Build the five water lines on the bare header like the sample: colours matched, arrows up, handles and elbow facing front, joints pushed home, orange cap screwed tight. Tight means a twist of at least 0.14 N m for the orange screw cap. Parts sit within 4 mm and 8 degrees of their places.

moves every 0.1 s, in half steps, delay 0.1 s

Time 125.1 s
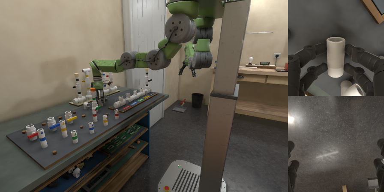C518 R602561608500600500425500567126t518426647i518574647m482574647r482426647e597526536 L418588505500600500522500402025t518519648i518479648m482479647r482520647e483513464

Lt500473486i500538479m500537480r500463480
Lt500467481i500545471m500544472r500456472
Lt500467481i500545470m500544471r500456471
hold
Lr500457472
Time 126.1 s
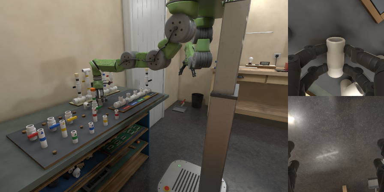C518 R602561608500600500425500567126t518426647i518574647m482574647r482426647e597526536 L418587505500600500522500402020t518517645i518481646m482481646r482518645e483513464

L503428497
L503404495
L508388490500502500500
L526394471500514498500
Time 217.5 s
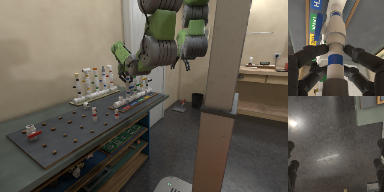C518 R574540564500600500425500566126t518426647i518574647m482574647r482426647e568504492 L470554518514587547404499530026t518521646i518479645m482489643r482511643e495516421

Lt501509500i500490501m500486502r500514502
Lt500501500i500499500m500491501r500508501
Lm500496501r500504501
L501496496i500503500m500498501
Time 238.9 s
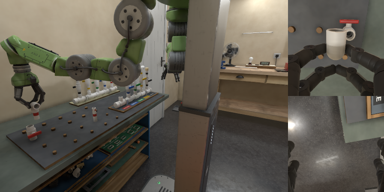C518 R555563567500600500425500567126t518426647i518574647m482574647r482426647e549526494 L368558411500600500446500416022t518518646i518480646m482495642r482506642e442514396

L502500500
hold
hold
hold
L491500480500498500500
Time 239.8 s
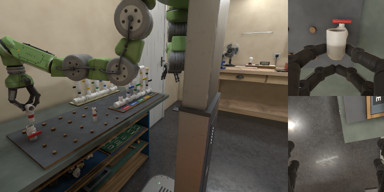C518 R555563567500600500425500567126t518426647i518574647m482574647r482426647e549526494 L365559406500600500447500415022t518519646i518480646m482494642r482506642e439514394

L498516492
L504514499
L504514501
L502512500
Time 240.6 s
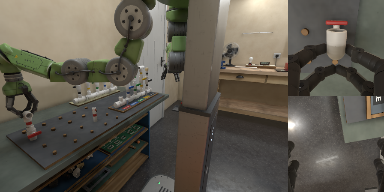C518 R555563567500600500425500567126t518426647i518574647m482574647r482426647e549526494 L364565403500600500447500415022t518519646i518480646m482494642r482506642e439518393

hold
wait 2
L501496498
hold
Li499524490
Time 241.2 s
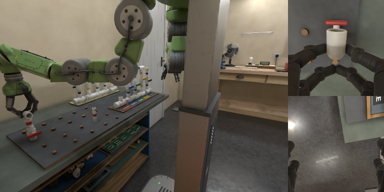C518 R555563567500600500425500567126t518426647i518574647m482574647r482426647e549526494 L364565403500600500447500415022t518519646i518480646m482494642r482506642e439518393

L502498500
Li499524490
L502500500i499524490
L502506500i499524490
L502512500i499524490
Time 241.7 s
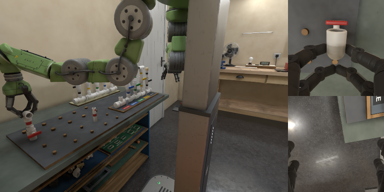C518 R555563567500600500425500567126t518426647i518574647m482574647r482426647e549526494 L364565403500600500447500415022t518519646i518480646m482494642r482506642e439518393

L504514499i499524490
L504512499i499524490
L506514499t500481492i499527488m500511494r500489494
L504518499t500478490i499531485m500515491r500484491
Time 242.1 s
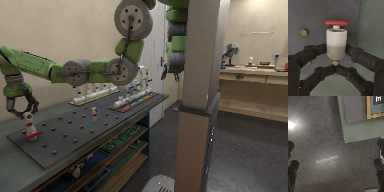C518 R555563567500600500425500567126t518426647i518574647m482574647r482426647e549526494 L364567403500600500447500415022t518518646i518481646m482494642r482506642e439519393

L503522497t500474488i499535482m500519489r500480488
L503526497t500471486i499539479m500523486r500476485
L505528497t500468483i499542475m500527482r500473481
L508532498t500466480i500545471m500530478r500470478
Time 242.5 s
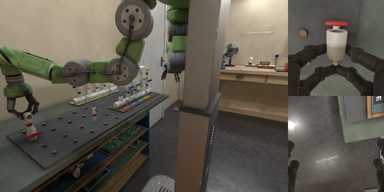C518 R555563567500600500425500567126t518426647i518574647m482574647r482426647e549526494 L364568403499600500447500415021t518518646i518481645m482495641r482505641e439519393

Li500545472
hold
hold
L501512498t500474487i500536482m500523485r500476485
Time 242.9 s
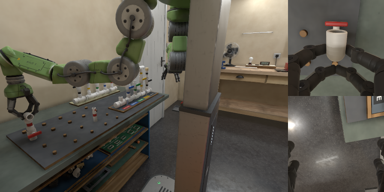C518 R555563567500600500425500567126t518426647i518574647m482574647r482426647e549526494 L364568403499600500447499415020t518517645i518481644m482495641r482505641e439519393

L498498499t500491497i500514496m500509496r500491496
L498496499t500501500i500501500m500500501r500500501
L500496498i500499500m500499500r500501500
Lt500501499m500499499r500501499
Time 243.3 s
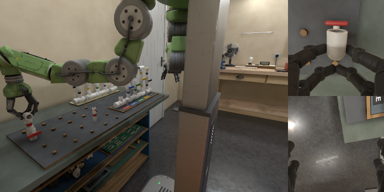C518 R554563567501600500425500567126t518426647i518574647m482574647r482426647e549526494 L364567403500600500447500415024t518520646i518480645m482494642r482506643e439518393

Li500499500m500499499r500501499
Lt500505500i500495500m500492501r500508501
L502500500500502500500t500511500i500489500m500483503r500518503
L502514501500510500500t500510501i500490501m500482504r500518504
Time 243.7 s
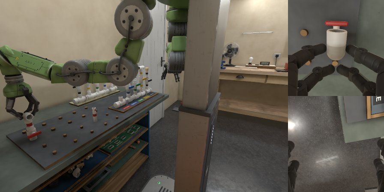C518 R555563567500600500425500567126t518426647i518574647m482574647r482426647e549526494 L364567403500600500447500415032t518524645i518476646m482489642r482511643e439519393

L502526501500518500500t500504501i500495501m500486503r500514503
L503532503500524500500i500500501m500492502
L502528501500526500500r500504501
L503530503500526500500
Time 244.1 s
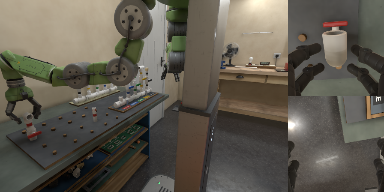C518 R555563567500600500425500567126t518426647i518574647m482574647r482426647e549526494 L364572404500600500436500423045t518530646i518469647m482472646r482528646e439521393

L502528501500524500500m500499500
L502518501m500499500r500501500
L502506500500506502500
hold
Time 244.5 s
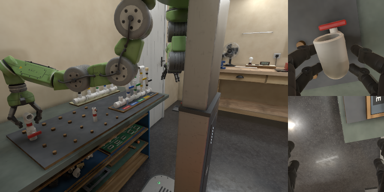C518 R555563567500600500425500567126t518426647i518574647m482574647r482426647e549526494 L364577404501600500427501432044t518530647i518470647m482471646r482529647e440524394

hold
L502496500t500497500i500503500m500502500r500497500
Lt500492500i500509500m500508500r500491500
L502500500500498500500t500488500i500512500m500512500r500488500
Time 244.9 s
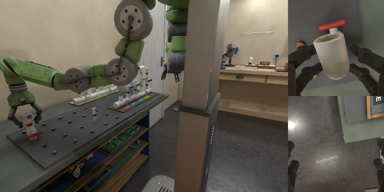C518 R555563567500600500425500567126t518426647i518574647m482574647r482426647e549526494 L364577404500600500426500433041t518528647i518472647m482472646r482528647e440525393

Lt500488500i500512500m500512500r500488500
L502502500500498500500
Lt500496499i500507498m500506498r500493498
Lt500494497i500511496m500509497r500490496
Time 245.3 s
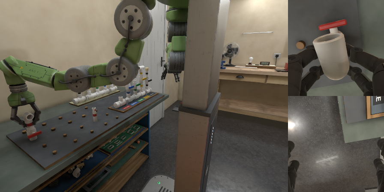C518 R555563567500600500425500567126t518426647i518574647m482574647r482426647e549526494 L364577404500600500427500432018t518517647i518483647m482484646r482516647e440525394

Lt500491496i500514494m500511495r500489495
L500498498i500513495m500508497
Lt500490497i500513495m500505498r500495498
hold
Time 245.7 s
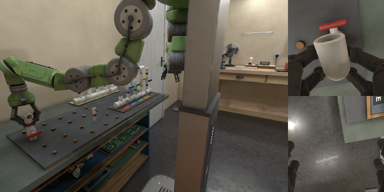C518 R555563567500600500425500567126t518426647i518574647m482574647r482426647e549526494 L364577404500600500427500432016t518516646i518484646m482493643r482506643e440525394

L502496500
L502484500
L502472500
L502462500
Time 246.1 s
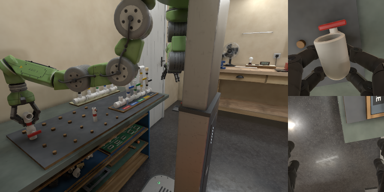C518 R555563567500600500425500567126t518426647i518574647m482574647r482426647e549526494 L364576404500600500427500432016t518516647i518484646m482493643r482506643e440524394

L502460500
L501460498
L501466498
L501478498
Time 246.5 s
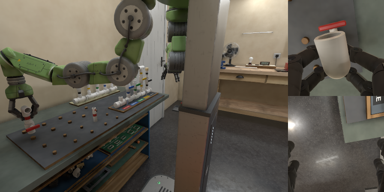C518 R555563567500600500425500567126t518426647i518574647m482574647r482426647e549526494 L364568404500600500427500432016t518516647i518484646m482493643r482506643e440520394

hold
L502498500
hold
hold
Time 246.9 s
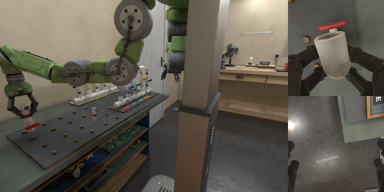C518 R555563567500600500425500567126t518426647i518574647m482574647r482426647e549526494 L364566404500600500427500432016t518516647i518484646m482493643r482506643e439519394

B496500500
B485500500
B469500500
B455499500
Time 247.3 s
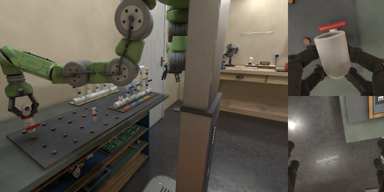C518 R557563565501600500425501567126t518426647i518574647m482574647r482426647e551526493 L366567403501600500427500432016t518516647i518484646m482493643r482506643e441519392

B446499500
B442499500
B444500500
B453500500
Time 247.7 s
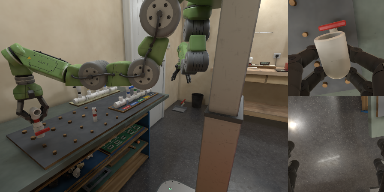C518 R578563552500600501425500567126t518426647i518574647m482574647r482426647e569526482 L387566390500600500427500432016t518516647i518484646m482493643r482506643e459519381

B467500500
B483500500
hold
hold
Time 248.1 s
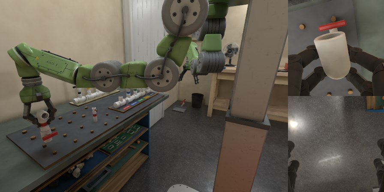C518 R588563546500600501425499567126t518426647i518574647m482574647r482426647e581526474 L397566384500600500427500432016t518516647i518484646m482493643r482506643e471519374

hold
hold
hold
hold
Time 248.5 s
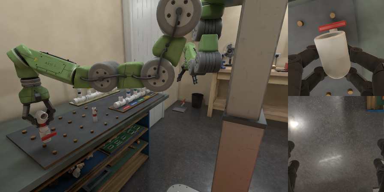C518 R586563547501600500425500567126t518426647i518574647m482574647r482426647e581526474 L396567385500600500427500432016t518516647i518484646m482493643r482506643e471519374

hold
hold
hold
hold
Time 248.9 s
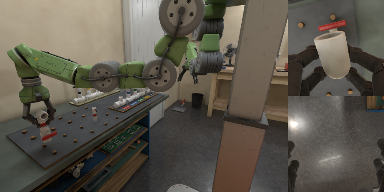C518 R587563547500600500425500567126t518426647i518574647m482574647r482426647e581526474 L396566384500600500427500432016t518516647i518484646m482493643r482506643e471519374

hold
L513490519
L522484546
L530478571
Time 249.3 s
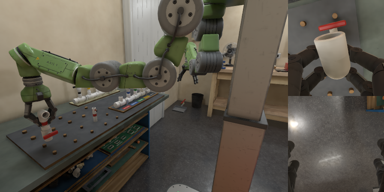C518 R587563547500600500425500567126t518426647i518574647m482574647r482426647e581526474 L397566387500600500427500432016t518516647i518484646m482493643r482506643e472519374

L534476584
L536472592
L537474590
L537472590
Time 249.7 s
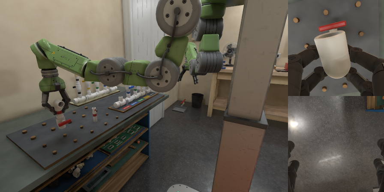C518 R587563547500600500425500567126t518426647i518574647m482574647r482426647e581526474 L404561405500600500427499432016t518516647i518484646m482493643r482506643e475516381

L537474590
L535472590
L535472590501502498500
L536474584
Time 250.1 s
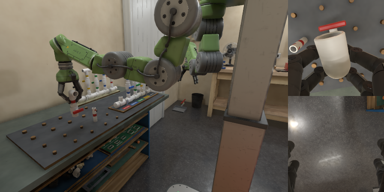C518 R587563547500600500425500567126t518426647i518574647m482574647r482426647e581526474 L411555424500600500427500432016t518516647i518484646m482493643r482506643e478512389

L532476578
L527480565
L521484548
L513490526
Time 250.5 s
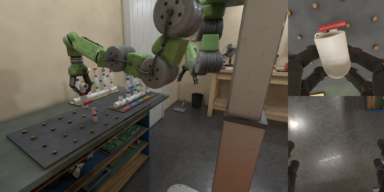C518 R587563547500600500425500567126t518426647i518574647m482574647r482426647e581526474 L417551440501600500426500432016t518516647i518484646m482493643r482506643e479507397

hold
Lt500490496i500512496
hold
hold
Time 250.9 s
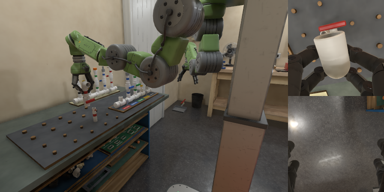C518 R587563547500600500425500567126t518426647i518574647m482574647r482426647e581526474 L418551442501600500426501432016t518515646i518484646m482493643r482506643e480505399

hold
hold
L501498496
hold
hold
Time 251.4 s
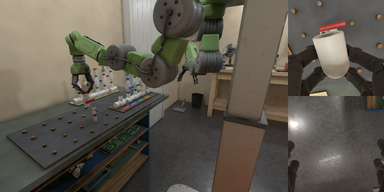C518 R587563547500600500425500567126t518426647i518574647m482574647r482426647e581526474 L418551442501600500426501432016t518515646i518484647m482493643r482506643e480505398

hold
L516500513497498497500
L527506526494498493500e500494523
L530514529
L524520523497498497500
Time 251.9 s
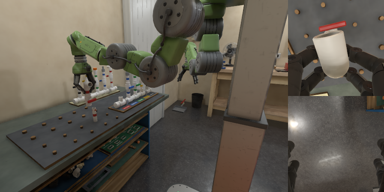C518 R587563547500600500425500567126t518426647i518574647m482574647r482426647e581526474 L421551444503600498427501432016t518515646i518484647m482493643r482506643e480505400

L516518513
L507516502
L501514496
L501514496
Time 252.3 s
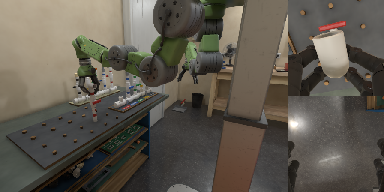C518 R587563547500600500425500567126t518426647i518574647m482574647r482426647e581526474 L424555448505600497428501431016t518515646i518484647m482493643r482506643e481507402

L501514496
L501512498
L501506498
hold
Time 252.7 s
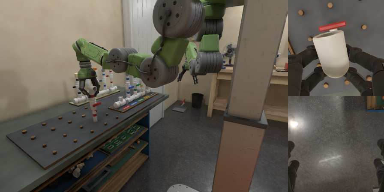C518 R587563547500600500425500567126t518426647i518574647m482574647r482426647e581526474 L424558448505600497428501431016t518515646i518484647m482493643r482506643e481509402

hold
hold
L501506496
L501514496
L501516498
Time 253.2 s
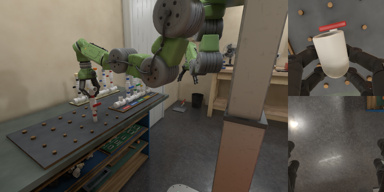C518 R587563547500600500425500567126t518426647i518574647m482574647r482426647e581526474 L424559448504600497427501431016t518515646i518484647m482493643r482506643e481509402

L501512498
L503514495
L503520495
L503524495
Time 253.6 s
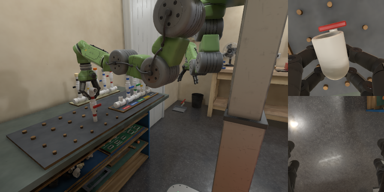C518 R587563547500600500425500567126t518426647i518574647m482574647r482426647e581526474 L424561448504600497428501431015t518515646i518483646m482493643r482506643e481510402

L503528495
L502532493t500492497i500514495
L502534493
L504534493
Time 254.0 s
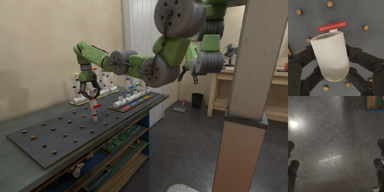C518 R587563547500600500425500567126t518426647i518574647m482574647r482426647e581526474 L424562448504600497427501431015t518515646i518484645m482493643r482506643e481511402

hold
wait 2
L501514496
L498498499
L498484499
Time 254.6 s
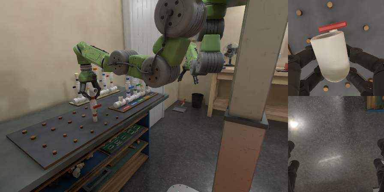C518 R587563547500600500425500567126t518426647i518574647m482574647r482426647e581526474 L425562448505600497428501431015t518515645i518483645m482493643r482506643e481511402

L502470501
L512458515
L523454535
L535456557
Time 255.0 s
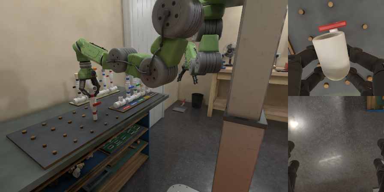C518 R586563547501600500425500567126t518426647i518574647m482574647r482426647e581526474 L425557449505600497428501431016t518516646i518484646m482493643r482506643e481507403

L542456576
Re499498502 L545458588e506470554
L547460587e504474557
L547460585e506466556
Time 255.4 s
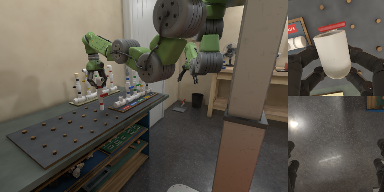C518 R587563547500600500425500567126t518426647i518574647m482574647r482426647e581526474 L433549464504600497428501431016t518516646i518484646m482493643r482506643e483500411

Re500498500 L549458585e507464558
Re500496500 L546460581e507468558
L542464576
L535468563
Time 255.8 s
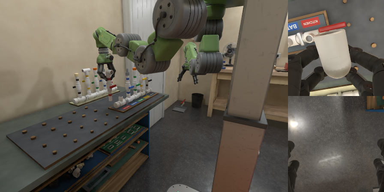C518 R587563547500600500425500567126t518426647i518574647m482574647r482426647e581526474 L442541482505600496428501431016t518516646i518484646m482493643r482506643e484493423

L528476546
L516486523
hold
L501496496
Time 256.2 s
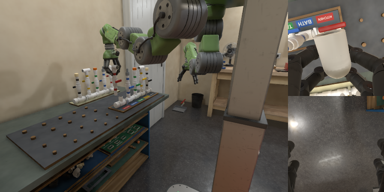C518 R587563547500600500425500567126t518426647i518574647m482574647r482426647e581525474 L448536493505600496428501431016t518516646i518484646m482493643r482506643e486487431

hold
hold
L502500500
Re500498502 L516502513498502499500e501498518
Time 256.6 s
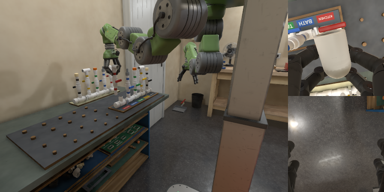C518 R587563547500600500425500567126t518426647i518574647m482574647r482426647e581525474 L448536493505600497428501431016t518516646i518484646m482493643r482506643e486487431

L529504526493502498500
L532512529494500500500
L526518522
Re500498502 L515520509e505516511
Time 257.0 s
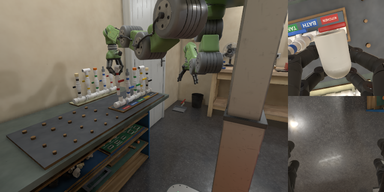C518 R587563547500600500425500567126t518426647i518574647m482574647r482426647e581525474 L452538498506600493427499432016t518516646i518484646m482493643r482506643e487485435

L506514500500500500500
L501514496
L501512496
L501512496
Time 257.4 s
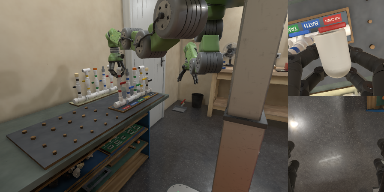C518 R587563547500600500425500567126t518426647i518574647m482574647r482426647e581525473 L454542500505600492427499431016t518516646i518484646m482493643r482506643e487487437

L503512495
hold
hold
hold
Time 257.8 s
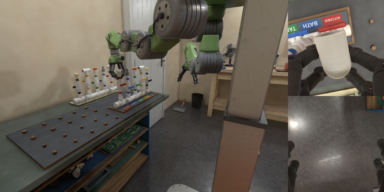C518 R587563547500600500425500567126t518426647i518574647m482574647r482426647e581525474 L454544500505600493427499431016t518516646i518484646m482493643r482506643e488489437

hold
L501498496
L501500496
L501504496
L501512496
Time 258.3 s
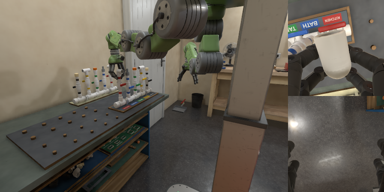C518 R587563547500600500425500567126t518426647i518574647m482574647r482426647e581525474 L454545500505600493427499431016t518516646i518484646m482493643r482506643e488489437

L501514496
L503512495
L503516495
L501520496
